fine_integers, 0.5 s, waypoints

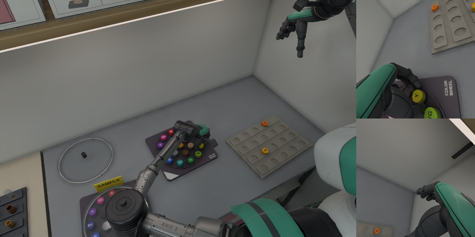R 570 -133 424, 0 0 -100, 100 0 0, 96, tips 15 -12 123, 21 106 124, 4 106 125, -13 107 122, -28 104 102. L 530 166 28, 0 1 -100, -69 73 1, 31, tips 15 -24 124, 24 -70 125, 6 -70 125, -10 -41 65, -22 -39 59. Base. Camera -14 377 821, 66 -14 -73, -24 -97 -3
56988,-13259,42372,-22213,-22207,12,9600,1493,-1203,12307,2112,10564,12424,394,10632,12533,-1255,10667,12163,-2815,10435,10223,53030,16649,2791,-11639,29168,96,3103,1501,-2393,12413,2393,-7004,12541,583,-6988,12471,-976,-4051,6526,-2151,-3932,5907,0,0,0

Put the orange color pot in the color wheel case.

57041,-13313,42412,-22213,-22209,11,9600,1492,-1200,12307,2113,10562,12425,393,10631,12533,-1256,10666,12164,-2815,10434,10224,54481,18351,6291,-11638,29165,92,3105,1523,-2347,12419,2391,-7011,12539,579,-7022,12468,-976,-4057,6605,-2127,-3948,5940,26,4,-1
